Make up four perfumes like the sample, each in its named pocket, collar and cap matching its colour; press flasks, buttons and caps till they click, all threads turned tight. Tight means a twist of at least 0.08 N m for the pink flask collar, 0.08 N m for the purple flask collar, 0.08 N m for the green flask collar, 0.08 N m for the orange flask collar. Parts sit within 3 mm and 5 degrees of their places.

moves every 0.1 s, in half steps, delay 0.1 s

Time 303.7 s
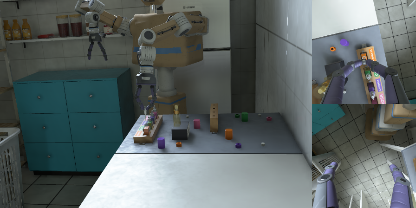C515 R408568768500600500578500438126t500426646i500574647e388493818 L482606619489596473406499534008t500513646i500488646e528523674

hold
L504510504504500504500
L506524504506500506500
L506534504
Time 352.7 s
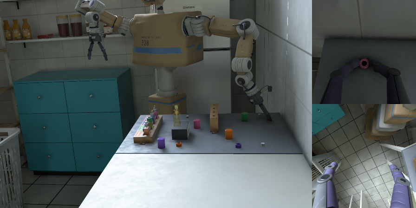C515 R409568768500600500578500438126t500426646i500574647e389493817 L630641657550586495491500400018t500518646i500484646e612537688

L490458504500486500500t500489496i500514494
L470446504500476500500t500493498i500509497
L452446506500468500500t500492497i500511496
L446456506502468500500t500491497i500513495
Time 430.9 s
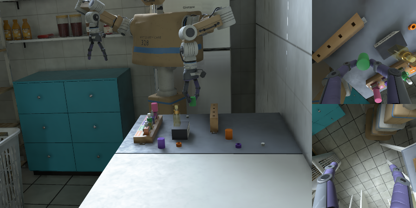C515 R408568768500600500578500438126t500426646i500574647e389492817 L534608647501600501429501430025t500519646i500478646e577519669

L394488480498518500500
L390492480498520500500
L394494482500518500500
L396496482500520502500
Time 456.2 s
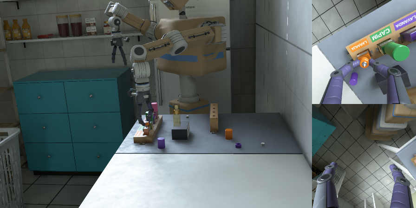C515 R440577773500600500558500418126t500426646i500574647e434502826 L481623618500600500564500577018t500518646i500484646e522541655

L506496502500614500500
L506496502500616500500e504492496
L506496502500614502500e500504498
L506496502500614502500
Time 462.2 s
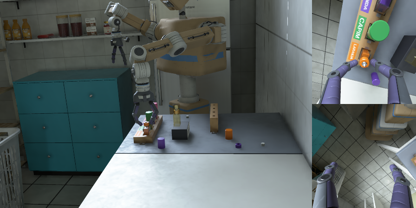C515 R440577773500600500558500418126t500426646i500574647e434502826 L481624618500600500596500530030t500523646i500477647e521544656

L506496504500388502500e500502500
L506498504500386500500
L506498504500388500500
L506498504500408500500
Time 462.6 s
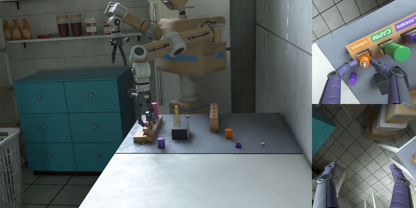C515 R440577772500600500558500418126t500426646i500574647e434502825 L481624618500600500544500590030t500523646i500477647e520544657

L506496504500438500500t500496500i500505500e500496494
L504496504498470500500
Lt500496500i500505500
L506498504t500496500i500505500
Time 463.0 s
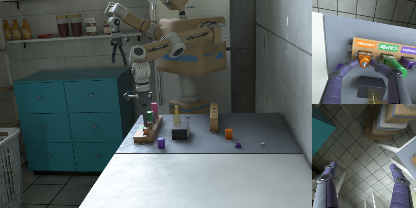C515 R440577773500600500558500418126t500426646i500574647e434502826 L481624618500600500497500600024t500521646i500480647e520545658

L506498504500506500500t500496500i500501500
L506498504500524500500t500498499i500505498
L508498504500544500500t500494497i500512495
L508498502500574500500t500489495i500519492
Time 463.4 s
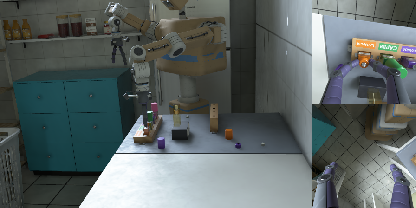C515 R440577773500600500558500418126t500426646i500574647e434502826 L481624618500600500503500600021t500518646i500481647e520544658

L508496502500598502500t500492497i500513495
L508496502500610502500t500491497i500514495e522472472
L508496502500614500500t500490496i500515494e516472482
L508496502500618500500t500488495i500517493e508486494
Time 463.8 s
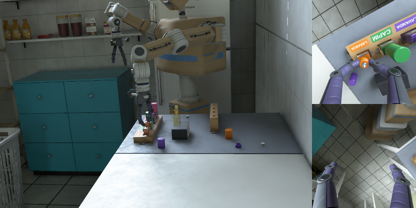C515 R440577773500600500558500418126t500426646i500574647e434502826 L481624619500600500562500578018t500518645i500484646e524540653

L508496502500614500500e500498498
L506496500500616500500t500488496e496502504
L506496500500614500500e494504506
L504496500500614500500e494504508
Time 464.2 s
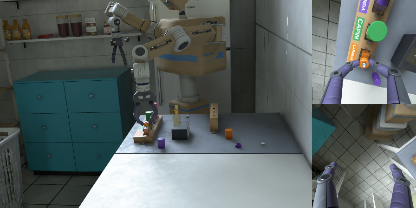C515 R440577773500600500558500418126t500426646i500574647e434502826 L481624619500600500600500505018t500518645i500484646e525537651

L504496500500614500500e494504506
L504496500498616500500e496502504
L502496500500614502500e494506504
L502496500500614502500e496506504
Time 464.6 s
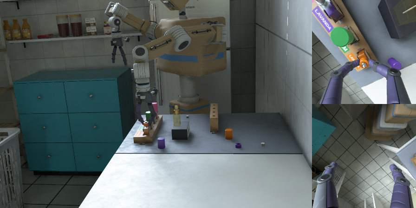C515 R440577773500600500558500418126t500426646i500574647e434502825 L482624619501600500571500430018t500518645i500484646e525537651

L502496500500616500500e494504508
L502496502498616500500e494506506
L500496502500614502500e496504504
L500496502500616502500e496506504
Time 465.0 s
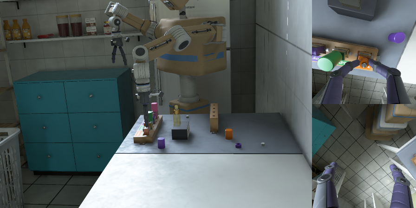C515 R440577772500600500558500418126t500426646i500574647e434502825 L482624618501600500496500400018t500518645i500483646e525537651

L500496504500618500500e492506508
L500496506500616500500e492506508
L500496506500614502500e498502502
L502496506500614502500e496506502
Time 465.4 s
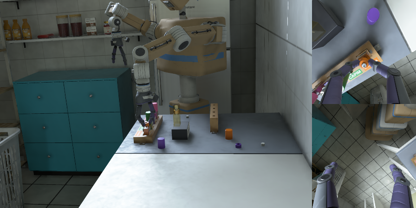C515 R440577772500600500558500418126t500426646i500574647e434503825 L482624618501600500423501436018t500518645i500483646e525537651

L502496506500616500500
L502496508500616500500e494504506
L502496508500618500500e494506506
L504496506500616500500e494506504
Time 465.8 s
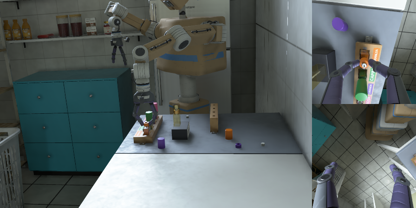C515 R440577772500600500558500418126t500426646i500574647e434502825 L481624618500600500401500514018t500518645i500483646e525537651

L504496508500614500500e496504504
L504496506500614500500
L506496506502610500500
L506496506502588500500
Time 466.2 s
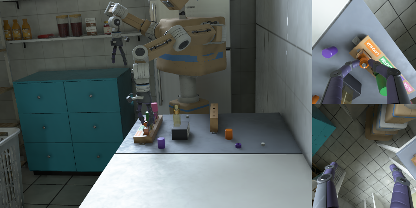C515 R440577772500600500558500418126t500426646i500574647e434502826 L481624618500600499444500583018t500518645i500483646e526536651

L506496506500562500500
L506496504500532500500
hold
L506496504500502500500
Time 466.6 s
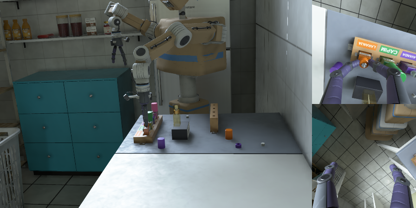C515 R440577772500600500558500418126t500426646i500574647e434502826 L481624618500600500488500599018t500517645i500483646e526533650

hold
hold
L508496504500498500500t500491496i500514495
L508496504500494500500t500497499i500505499
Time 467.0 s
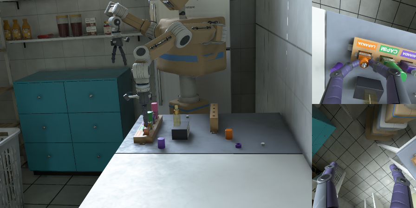C515 R440577772500600500558500418126t500426646i500574647e434502826 L481624618500600500490500599018t500517645i500483646e526533650

L506496504500482500500t500501500i500499500
L506498502500466500500t500503500i500497499
L506498502500434500500t500504500i500497499
L504498502502404500500
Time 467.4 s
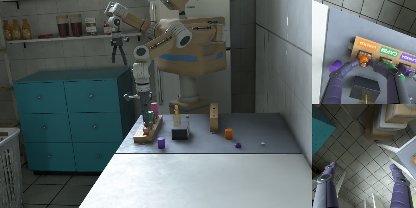C515 R440577773500600500558500418126t500426646i500574647e434502826 L481624618500600500477500597022t500519646i500480647e527533650

L504498502502390500500
L504498504500384500500t500501500e480538520
L506496504500384500500i500499501
L506498504500386500500
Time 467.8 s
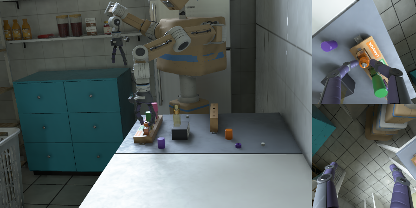C515 R440577772500600500558500418126t500426646i500574647e434502825 L481624618499600500416500555027t500522646i500478646e525539652

L506498504500386498500t500501501
L506498506500388498500e484520522
L506496506500386500500t500501500e496506506
L506496504498386500500e502502504
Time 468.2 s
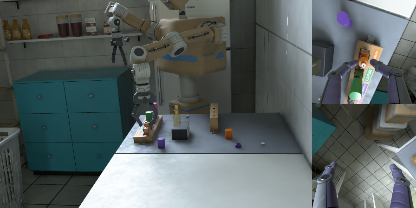C515 R440577773500600500558500418126t500426646i500574647e434502825 L481624618500600500403500476029t500523646i500477647e520544657

L506496504498384500500e498502504
L506498504500386500500e500500500
L506498504500386500500e504498498
L508496504500388500500e498502500
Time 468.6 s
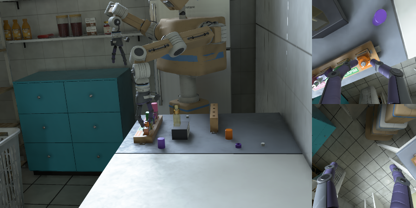C515 R440577773500600500558500418126t500426646i500574647e434502825 L481624618500600500453500412030t500524646i500477647e520544657

L506496504500384502500e498502498
L506496504500386502500
L506496504500386500500e496502502
L506498506500386500500e502498498
